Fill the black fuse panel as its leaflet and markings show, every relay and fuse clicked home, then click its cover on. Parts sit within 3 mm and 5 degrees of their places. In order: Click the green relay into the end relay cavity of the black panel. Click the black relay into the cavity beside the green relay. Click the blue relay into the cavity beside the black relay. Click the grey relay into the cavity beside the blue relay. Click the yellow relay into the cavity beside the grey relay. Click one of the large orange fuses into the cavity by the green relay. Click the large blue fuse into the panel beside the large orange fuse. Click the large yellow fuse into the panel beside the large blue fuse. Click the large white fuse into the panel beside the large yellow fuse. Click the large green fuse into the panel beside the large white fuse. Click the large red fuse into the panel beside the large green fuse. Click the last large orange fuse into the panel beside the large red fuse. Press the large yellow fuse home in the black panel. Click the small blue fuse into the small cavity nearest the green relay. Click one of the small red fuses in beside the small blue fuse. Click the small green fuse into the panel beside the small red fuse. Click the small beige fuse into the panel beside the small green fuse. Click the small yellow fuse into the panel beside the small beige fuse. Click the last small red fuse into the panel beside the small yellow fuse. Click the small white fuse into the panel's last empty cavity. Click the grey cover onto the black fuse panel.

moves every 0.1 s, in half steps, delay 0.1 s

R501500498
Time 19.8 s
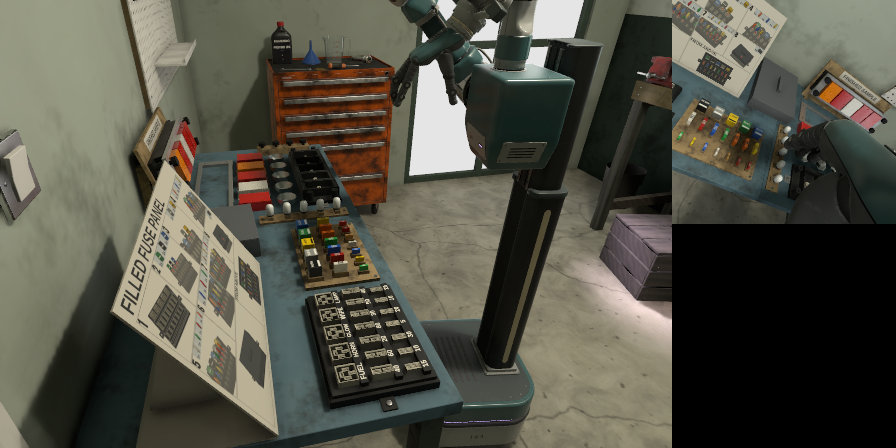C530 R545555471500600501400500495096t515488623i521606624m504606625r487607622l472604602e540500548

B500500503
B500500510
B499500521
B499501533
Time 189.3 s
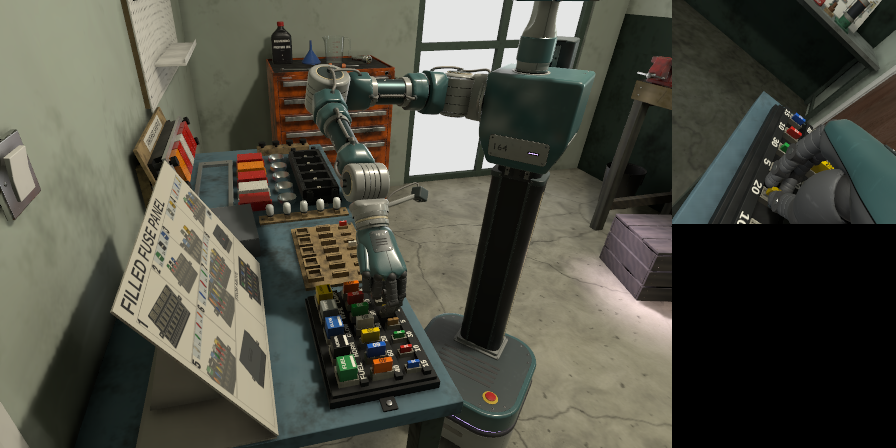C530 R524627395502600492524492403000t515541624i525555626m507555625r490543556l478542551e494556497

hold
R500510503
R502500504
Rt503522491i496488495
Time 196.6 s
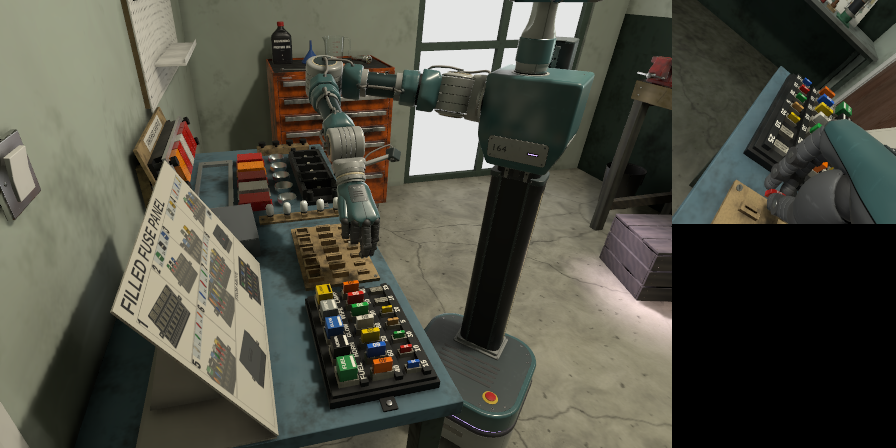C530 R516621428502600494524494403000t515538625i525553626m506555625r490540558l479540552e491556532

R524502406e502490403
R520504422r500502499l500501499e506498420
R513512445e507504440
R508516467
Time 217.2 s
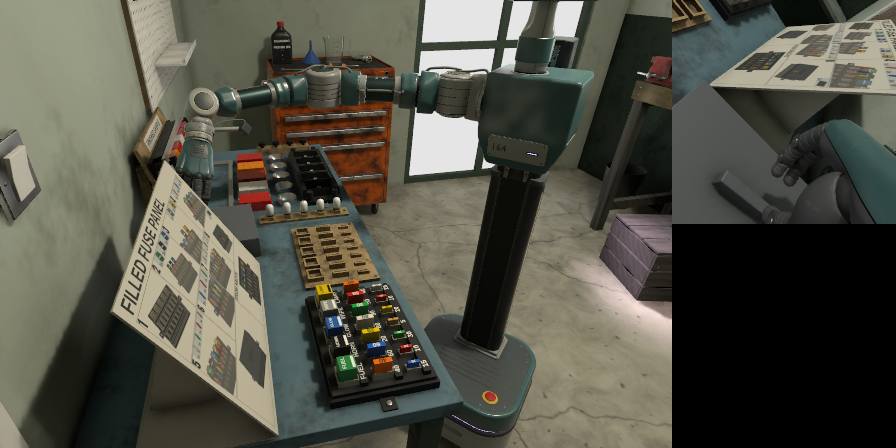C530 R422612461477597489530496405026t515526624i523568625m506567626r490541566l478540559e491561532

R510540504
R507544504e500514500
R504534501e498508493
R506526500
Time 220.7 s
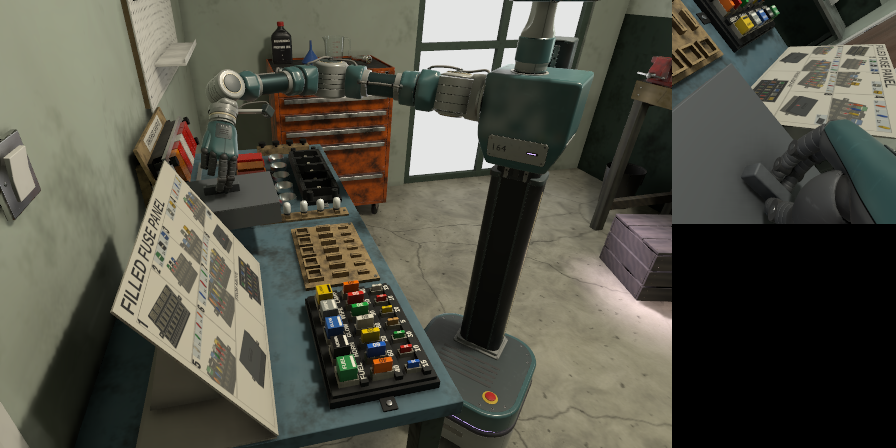C530 R437602467476596489530497405009t516534625i524558625m507558626r490542556l478542551e496560552

R585498524498512499500
R587498526500522497500
R587498526500530497500
R588496521498532499500e542522555
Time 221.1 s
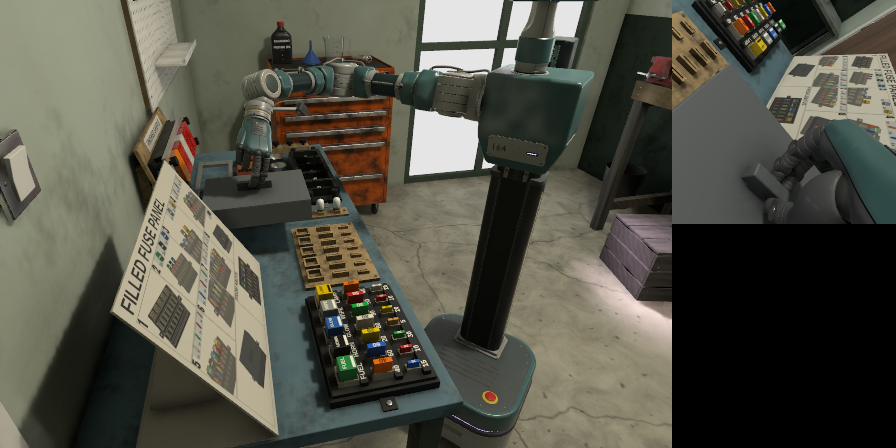C530 R455602472475596491521496402009t516534625i524558625m507558626r490542556l478542551e504563567

R587496516500532500500e538524547
R587496507500532500500e532518536
R588498497500532497500e521512524
R588500482500534497500
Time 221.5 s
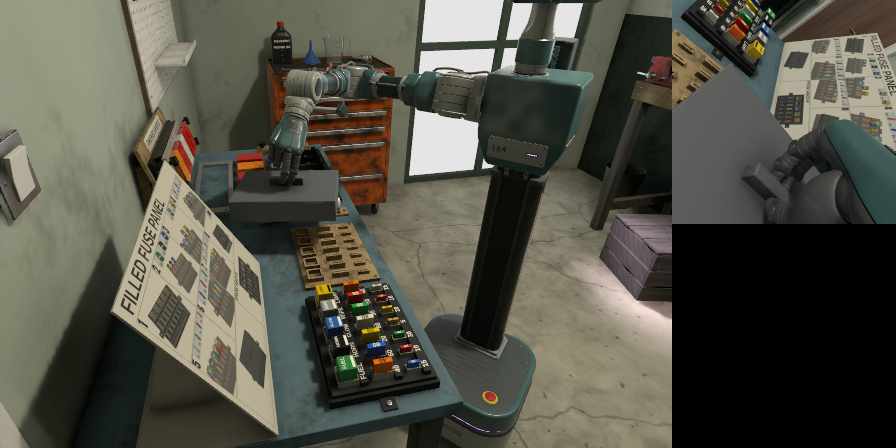C530 R473602476473596497496496400009t516534625i524558625m507557626r490542556l478542551e512568578

R581500465501534498500
R569498449501534498500
R557498435501534498500
R546500426501534498500
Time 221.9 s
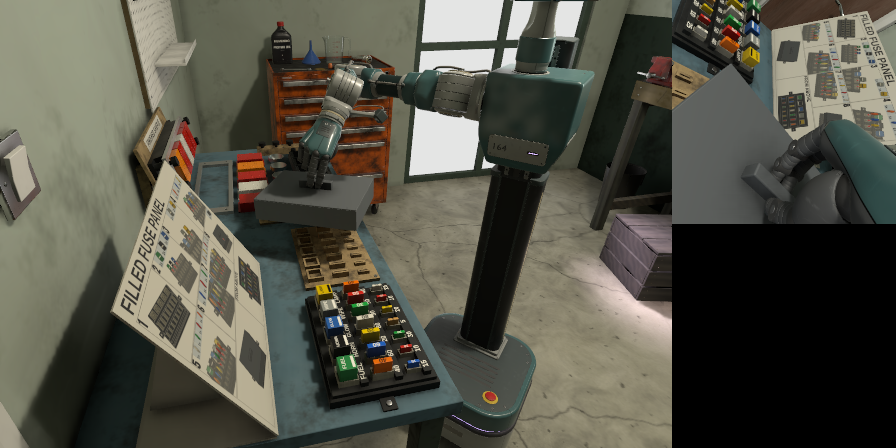C530 R490602470473596504471496404009t516534625i524558625m507557626r490542556l478542551e508565573

R537498418500534500500
R529498416500534500500
R524498415500534500500e459462371
R523498416500534500500
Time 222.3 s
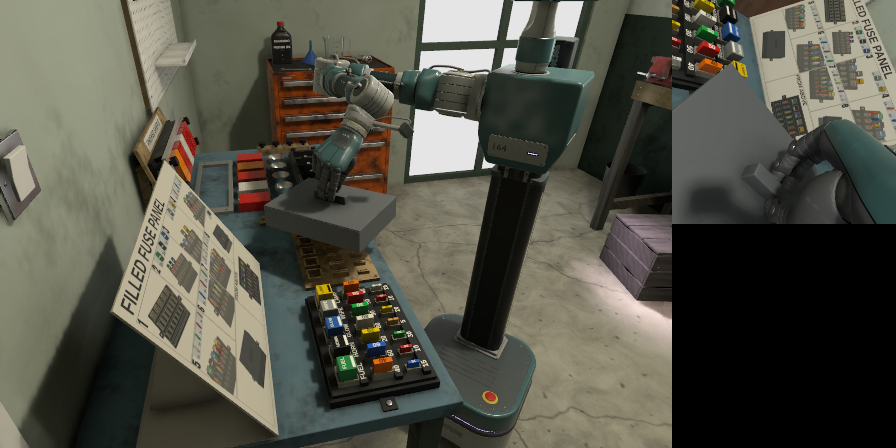C530 R497602454475596511448497414009t516534625i524558625m507557626r490542556l478542551e495558548

R520496417500534500500
R520498417500534500500
R520498417500532503500
R521498415500532503500m499490495r500501499e515484380
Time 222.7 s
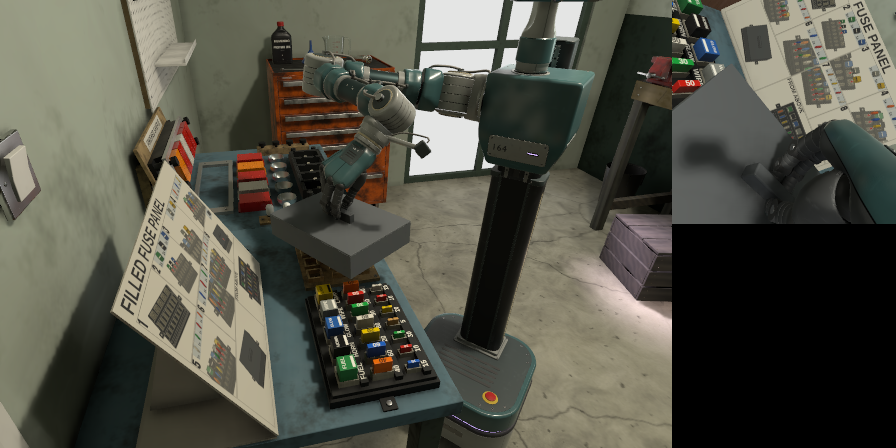C530 R501602436480596517428497430009t516534625i524558625m507557626r490542556l478542551e491551519

R520498417500534500500e525484384
R520496417500534500500
R520498417500532500500
R520498417499532502500
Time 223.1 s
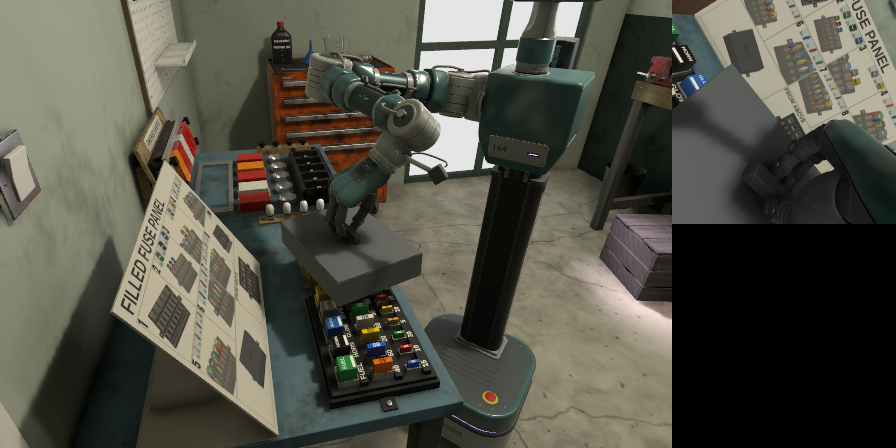C530 R505602418484596522413497450009t516534625i524558625m507557626r490543556l478542551e496548493

R520498417499532502500
R522498418499528502500
R522500418499524502500
R519510421
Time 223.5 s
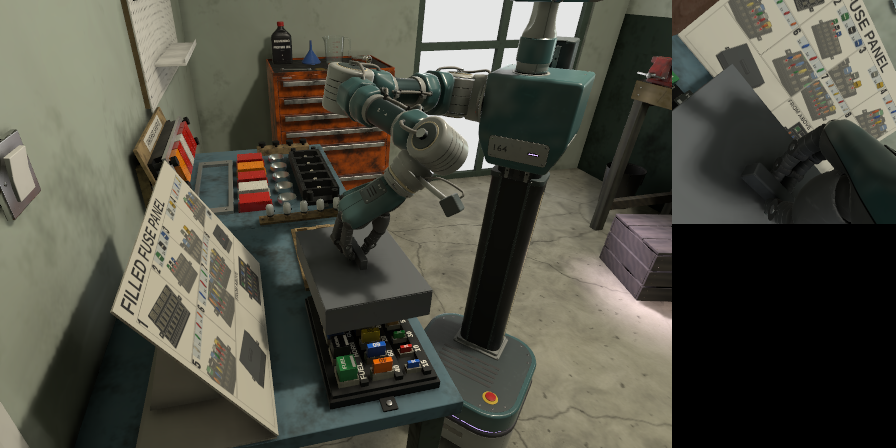C530 R509603399490596526404497471009t516534625i524558625m507557626r490543556l478542551e507550472

R517522429499504502500
R511540454e538520459
R507548477
R502544494
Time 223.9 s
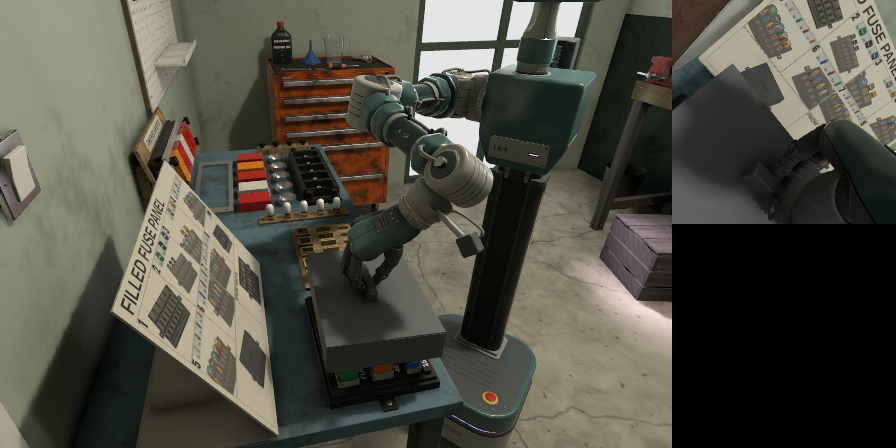C530 R513608385491596526403497478009t516534625i524558625m507557626r490543556l478542551e519554458

R501532498
R502514501
hold
hold
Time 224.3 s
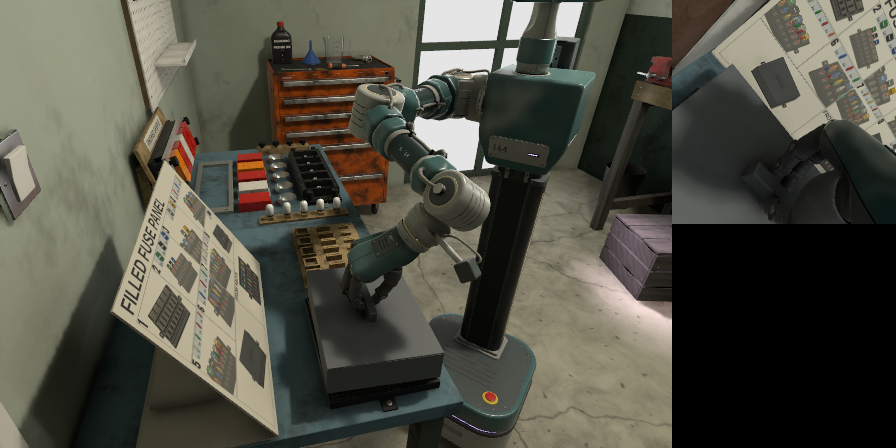C530 R513616384491596526403497478009t516534625i524558625m507557626r490543556l478542551e519558457

R503498500
hold
R502500501503498500500
R500500500504492501500
R500500500504492501500
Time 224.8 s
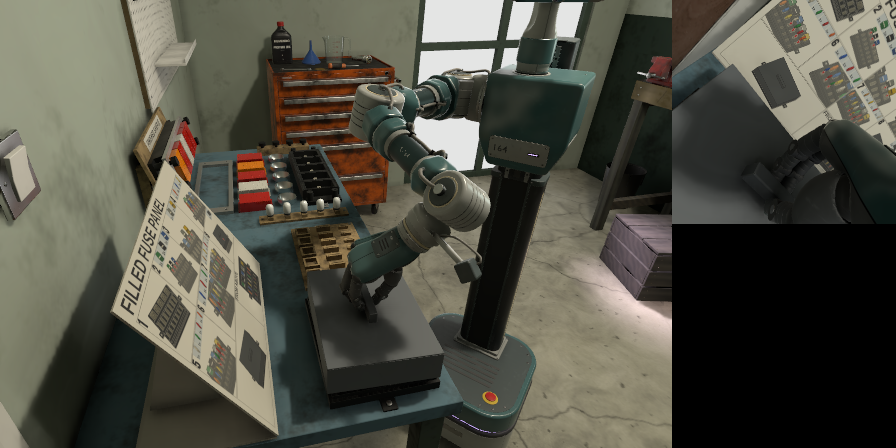C530 R513616384491596526403497477009t516534625i524558625m507557626r490543556l478542551e519558457

R500498500
hold
hold
hold
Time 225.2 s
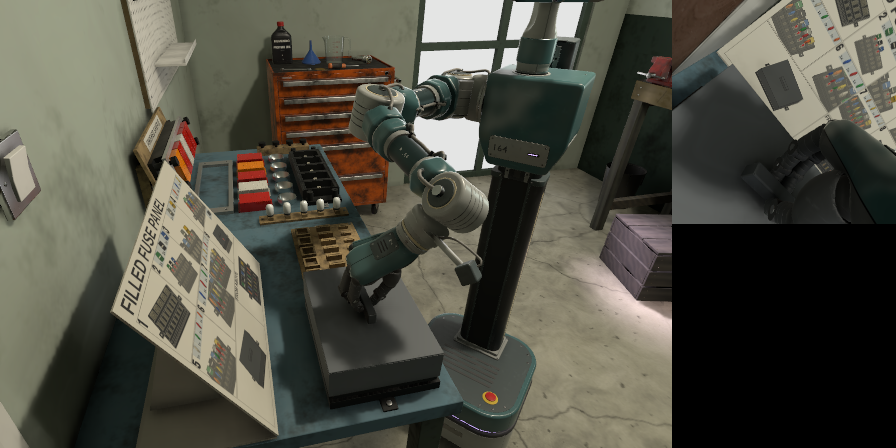C530 R512616384490595528404497474009t516534625i524558625m507557626r490543556l478542551e520558457

R504500501
R504502501
R504506501
R503508503
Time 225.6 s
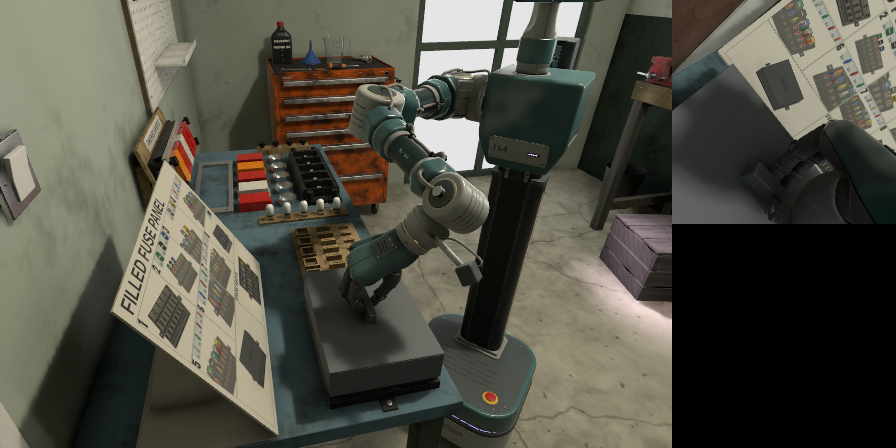C530 R512616384490595528404497474009t516534625i524558625m507557626r490543556l478542551e520558457

R503510503t502517495i498493498m498489495
R502510501
R503514500
R503520500
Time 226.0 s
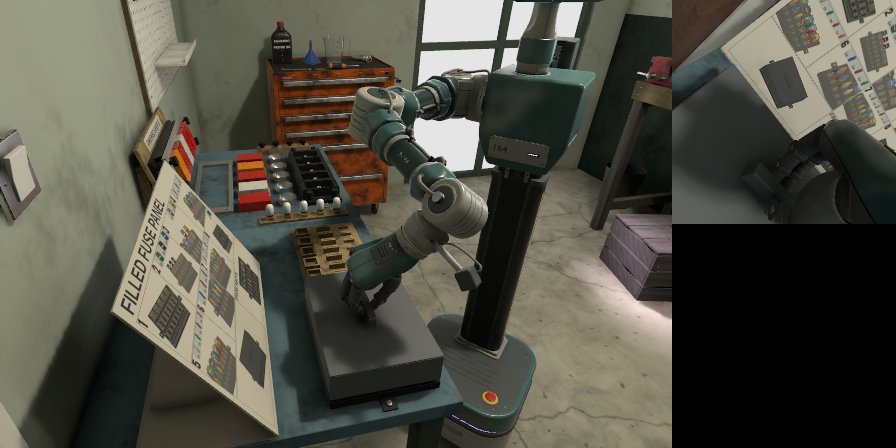C530 R512619384489595528404497473009t516533625i523558625m506557626r490543556l478542551e519559457

R503528503501500498500
R503536503
R503538503t502518494i499493497m500492496
R502534504
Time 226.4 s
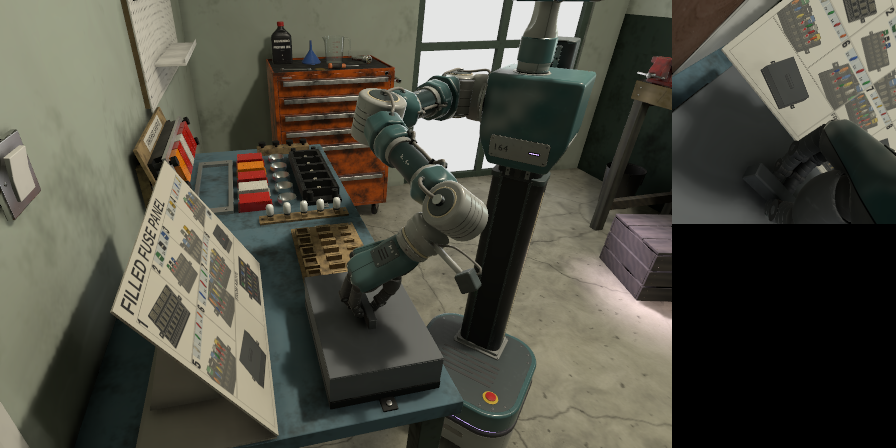C530 R512619383489596527404496474009t515533625i523557625m505556625r490543556l478542551e520561456

R502520504503498497500
R502506504
R502496504
R502490504
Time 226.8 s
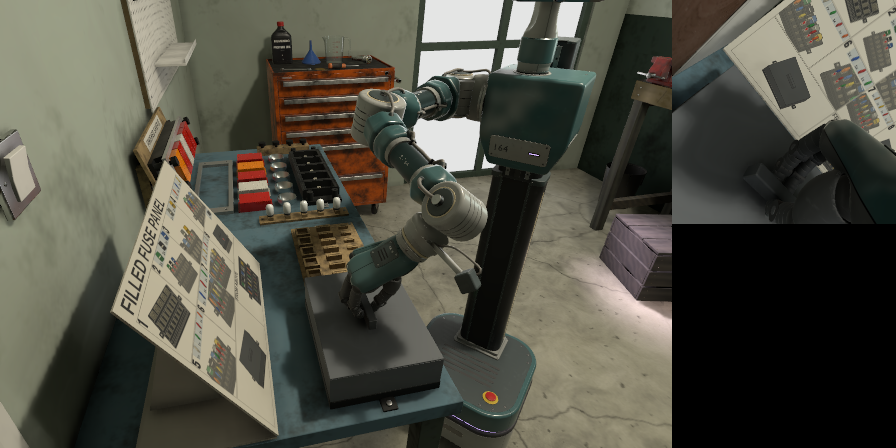C530 R512619383490596527404497473009t515533625i523557625m505557625r490543556l478542551e520561457

R503490505
Re501490498
R503492503
hold
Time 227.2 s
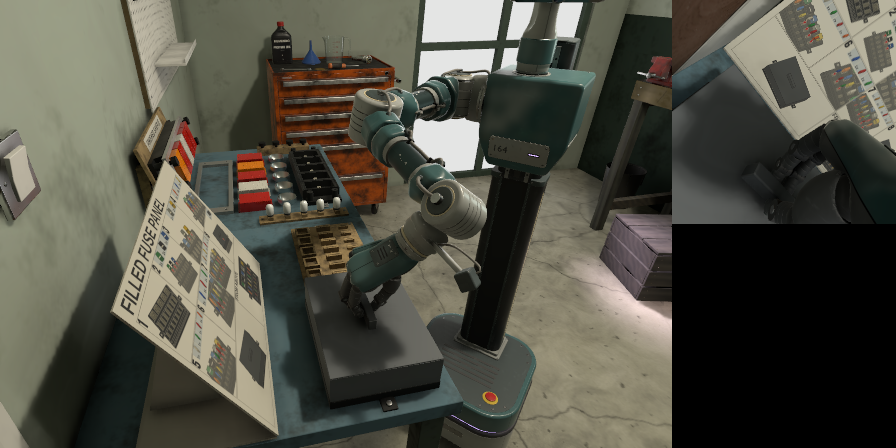C530 R512619383490596528404498473009t516533625i523558625m506557625r490543556l478542551e519559457

hold
R503496503t500518494i499492498m500491496
R502500501t499513496i499494498m500493497
Rt500505499i500498499m500497499
Rt500499500i500501500m500501500
Rt500499500i500501500
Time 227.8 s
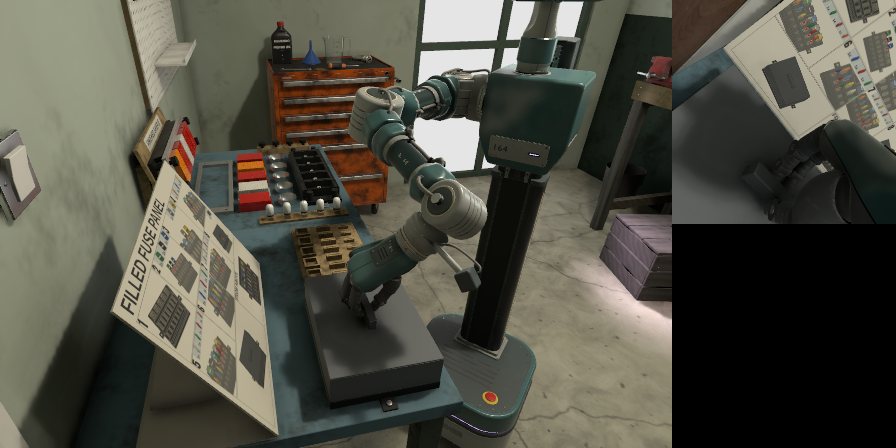C530 R512619384490596528404498473010t516533625i523558625m506557626r490543556l478542551e519559457

Rt500498500i500502500m500502500
Rt500498500i500503500m499503500
Rt500495499i500506500m499507500r500499501l500499501
R504500501t499495499i500507500m500508500r500499502l500500503
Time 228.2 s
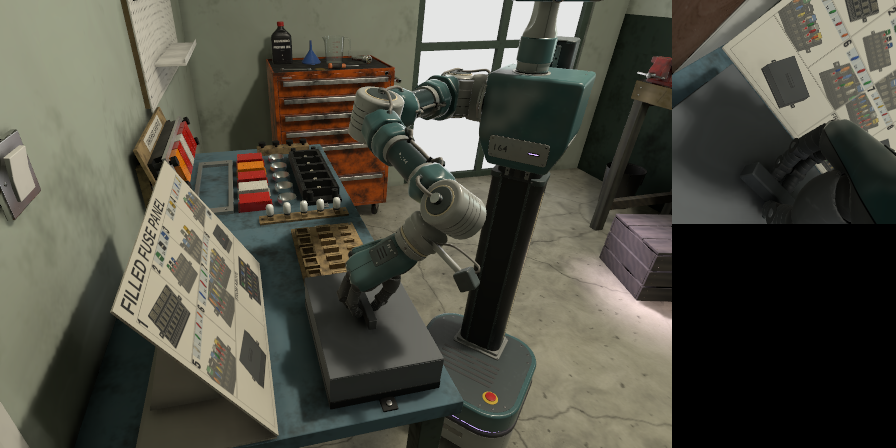C530 R512619384490596528404498473016t516530625i523561625m505560626r490543556l478542551e519559457

R504500501i500505500r500498506l500499504
Rt499499500r500499504l501497504
R503496500r500497504l501498505
R503480500r500498503
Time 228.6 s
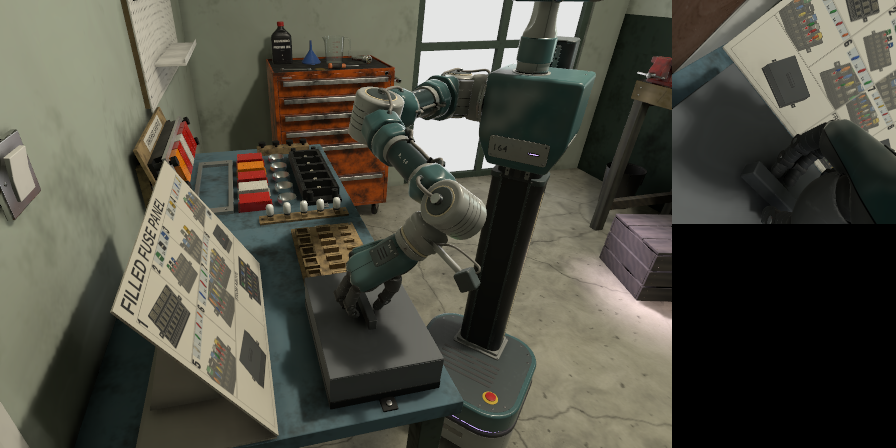C530 R512619384490596528404498473026t515526624i524567625m506567626r490541561l478540556e519559457

R504460501t500498500i500503500m501502499r500499503
R509440505t500492500i500508500m501508499l501500502
R516428509t500487500i500513500m500513500r500500502
R535424518t500484500i500515500m500516500r500501502e501458508
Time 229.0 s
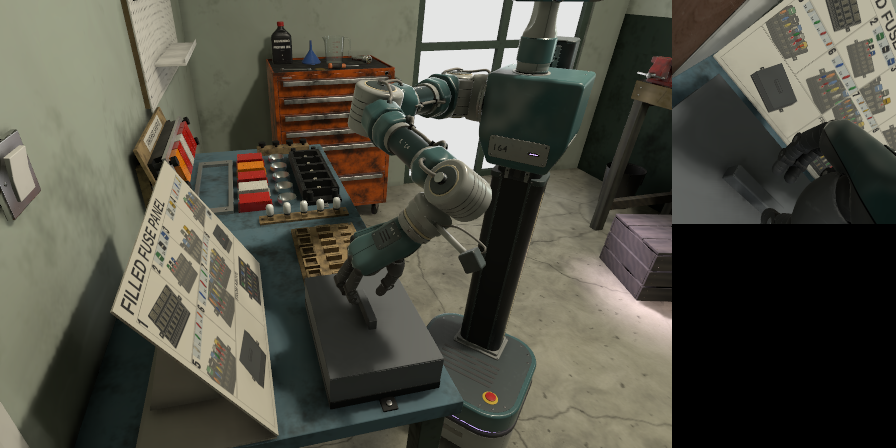C530 R513610384490596528404498473035t515522625i524572625m507572625r490539564l479539559e519556458

R553428528i500511500e503454505
R559438530r500501501e506448508
R554452529e511442509
R544466523e514448505
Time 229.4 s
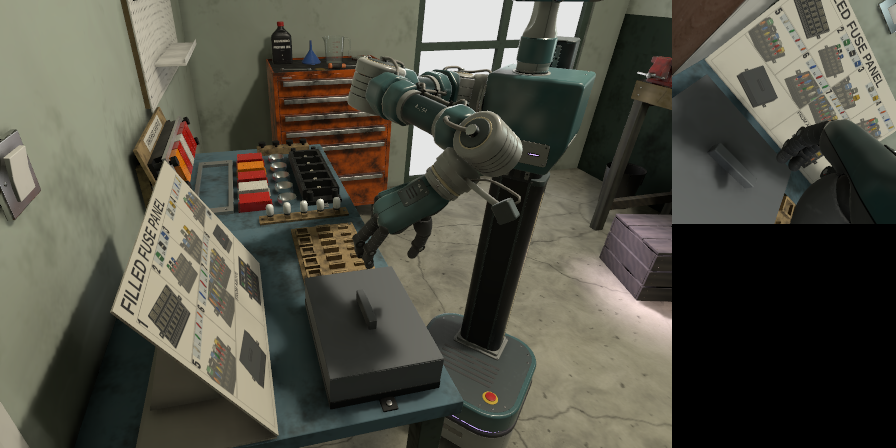C530 R523595390489596527404497473062t515508625i524585625m506586625r490540566l479539560e519546460

R534476516e514462502
R519488509e510478501
R507496504
hold
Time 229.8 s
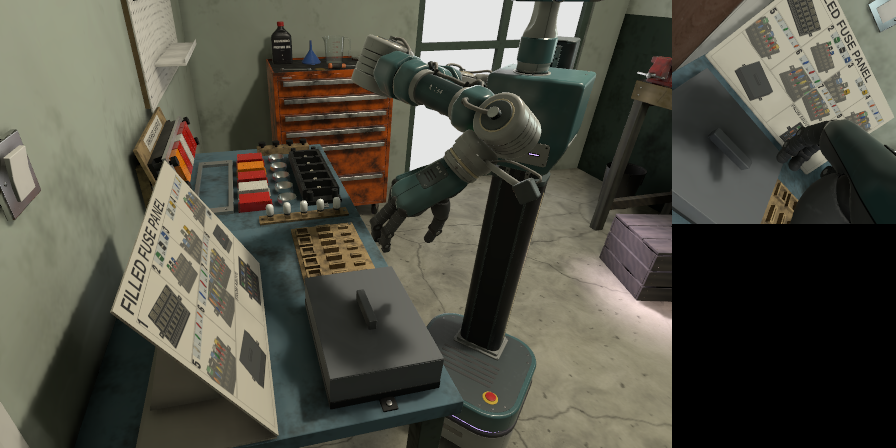C530 R528591393490595528404497473062t515508625i524585625m506586625r490540566l479539560e521537461

hold
hold
hold
hold
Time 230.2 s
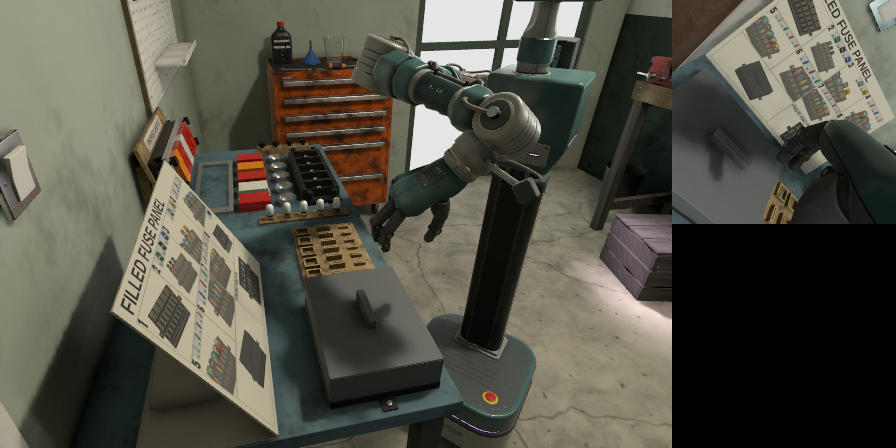C530 R528591393490595528404498473062t515508625i524585625m506586625r490540566l479539560e522536461

hold
hold
hold
hold
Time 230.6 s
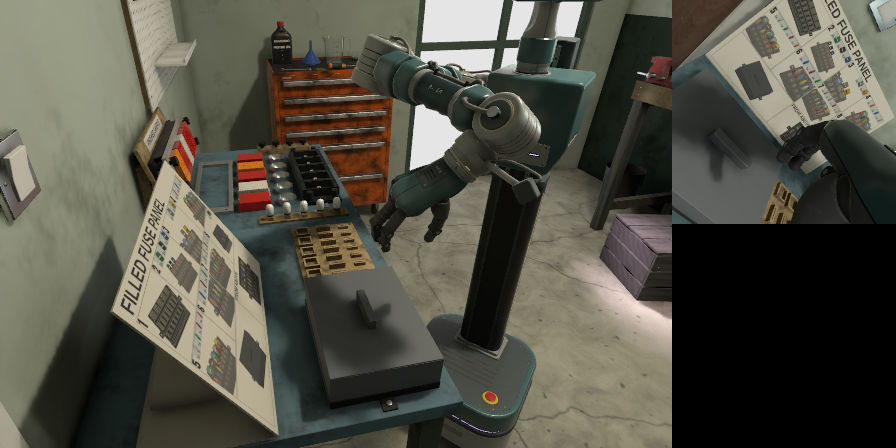C530 R528591393490595528404498473062t515508625i524585625m506586625r490540566l479539560e522536461

done
